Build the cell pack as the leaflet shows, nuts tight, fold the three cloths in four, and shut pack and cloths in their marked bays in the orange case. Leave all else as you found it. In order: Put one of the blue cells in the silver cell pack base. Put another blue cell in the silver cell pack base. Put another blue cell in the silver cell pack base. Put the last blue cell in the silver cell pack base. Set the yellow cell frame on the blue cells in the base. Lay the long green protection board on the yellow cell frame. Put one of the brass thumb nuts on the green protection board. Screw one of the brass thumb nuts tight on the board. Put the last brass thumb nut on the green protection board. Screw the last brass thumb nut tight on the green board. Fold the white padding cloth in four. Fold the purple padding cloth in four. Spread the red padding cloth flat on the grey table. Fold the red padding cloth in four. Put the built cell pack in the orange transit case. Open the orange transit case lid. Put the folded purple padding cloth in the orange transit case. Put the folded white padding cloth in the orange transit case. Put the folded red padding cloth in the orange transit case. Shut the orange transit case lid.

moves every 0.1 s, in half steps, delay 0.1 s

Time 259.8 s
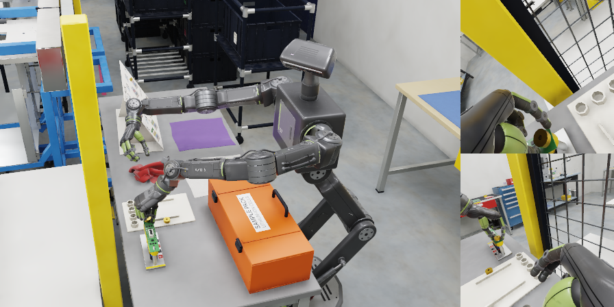C534 R421783661555566448439489421040t515519625i524574625m507574625r490540566l478539559e482752719 L437793583500600500596500529006t499469624i531440626m507455569r490458561l479459556e529723562

Lt514506500i487495500
Lt510501500i492500500
Lt504494499i496507499
Lt502488498i500512498
Lt499488498i501512498
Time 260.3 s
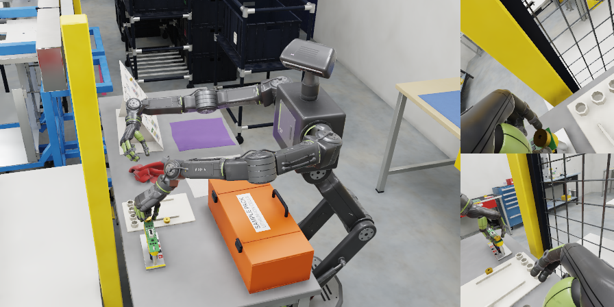C534 R421783661555566448439489422040t515519625i524574625m507574625r490540566l478539559e482752719 L437793583500600500596500529013t515474624i516435625m507455569r490458562l479459556e529723562

Lt498489498
Li503511497
Lt497488497i504511496
Lt497487497i505511496
Lt497486498i504512497
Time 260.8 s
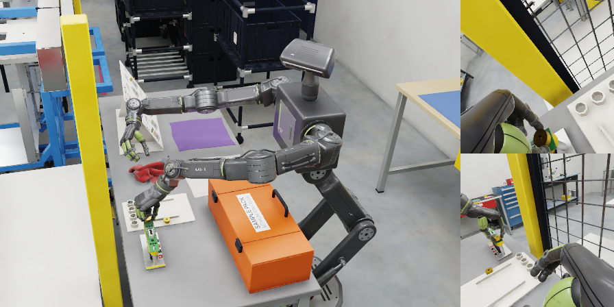C534 R421783661555566448439489422040t515519625i524574625m507574625r490540566l478539559e482752719 L437792583500600500596500529010t513472624i518438626m507455569r490458562l479459556e529723562

Lt498486498i503512497
Lt499486498i502512497
Lt500486498i500512497
Lt497497500i503503500
Lt496499500i503500500
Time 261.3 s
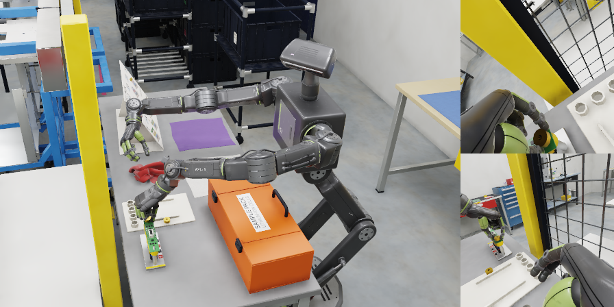C534 R421783661555566448439489422040t515519625i524574625m507574625r490540566l478539559e482752719 L437792583500600500596500529004t504467624i527442626m507455569r490458562l479459556e529723562

Lt495501500i504498500
Lt498502500i502497500
Lt504506500i496494500
Lt511508500i490493500
Lt514507500i486493500
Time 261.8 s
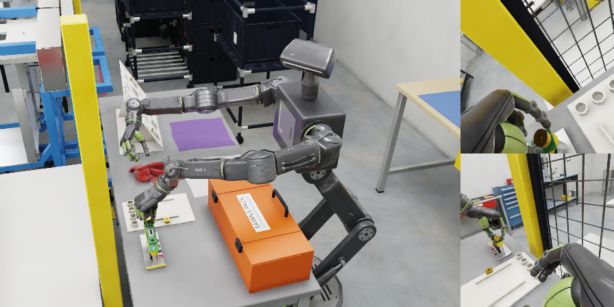C534 R421783661555566448439489421040t515519625i524574625m507574625r490540566l478539559e482752719 L437793583500600500596500529007t500469625i530439626m507455569r490458562l479459556e529723562

Lt511503499i489498499
Lt507496499i495504499
Lt503490498i499510498
Lt502487498i501513498
Lt499489498
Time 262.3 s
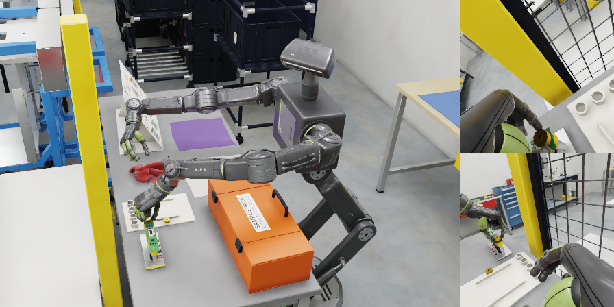C534 R421783661555566448439489421040t515519625i524574625m507574625r490540566l478539559e482752719 L437793583500600500596500529012t515473624i516436625m507455569r490458562l479459556e529723562

Lt498489498i502511497
Lt498488498i504511497
Lt497488498i505511497
Lt497487497i505512496
Lt497486497i504512496
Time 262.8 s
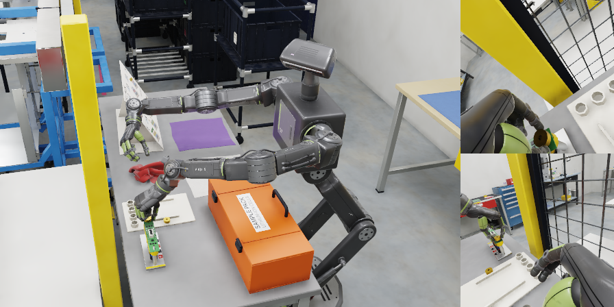C534 R421783661555566448439489422040t515519625i524574625m507574625r490540566l478539559e482752719 L437792583500600500596500529010t512472625i519438626m507455569r490458562l479459556e529723562

Lt498485498i502513497
Lt499485498i501513497
hold
Lt497498500i503501500
Lt496501500i504498500
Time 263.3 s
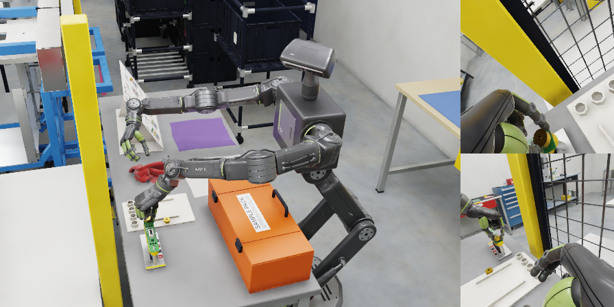C534 R421783661555566448439488422040t515519625i524574625m507574625r490540566l478539559e482752719 L437792583500600500596500529002t503467624i527443626m507455569r490458562l479459556e529723562

Lt496502500i503497500
Lt501505500i499495500
Lt508507500i492493500
Lt514508500i487493500
Lt513505500i487495500
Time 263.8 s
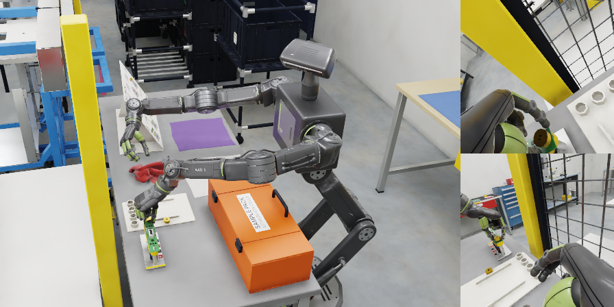C534 R421783661555566448439489421040t515519625i524574625m507574625r490540566l478539559e482752719 L437793583500600500596500529010t502471625i528437626m507455569r490458562l479459556e529723562

Lt509499499i493502499
Lt504492498i498508498
Lt502488498i501513498
Lt499488498i501512498
Lt498489498
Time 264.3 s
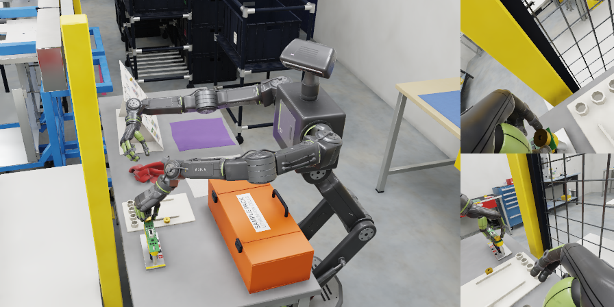C534 R421783661555566448439489421040t515519625i524574625m507574625r490540566l478539559e482752719 L437793583500600500596500529011t515473624i516437625m507455569r490458562l479459556e529723562

Lt498489498i503511497
Lt498488498
Lt497487497i505511496
Lt496486497i504512496
Lt497485498i504513497
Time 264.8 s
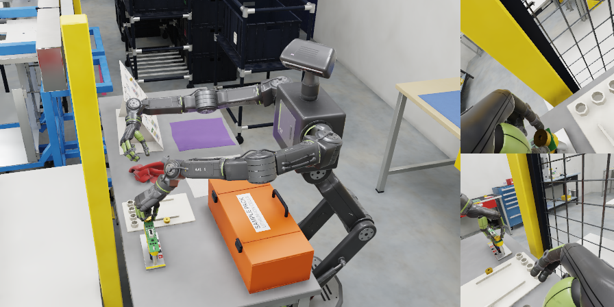C534 R421783661555566448439489422040t515519625i524574625m507574625r490540566l478539559e482752719 L437792583500600500596500529010t511472625i519438626m507455569r490458562l479459556e529723562

Lt498485498i502513497
Li500513497
Lt497497500i502502500
Lt496500500i503499500
Lt496502500i504498500
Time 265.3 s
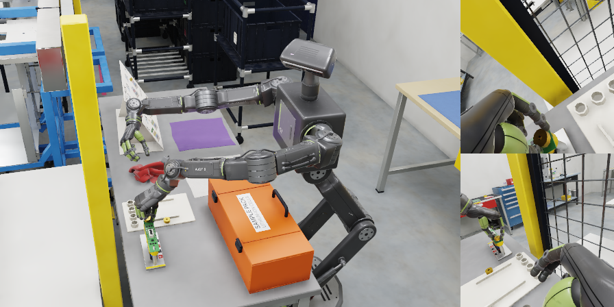C534 R421783661555566448439489422040t515519625i524574625m507574625r490540566l478539559e482752719 L437792583500600500596500529003t502467624i528442626m507455569r490458562l479459556e529723562

Lt499503499i501496499
Lt505506500i495494500
Lt512508500i489492500
Lt515506500i487494500
Lt511502499i491499499
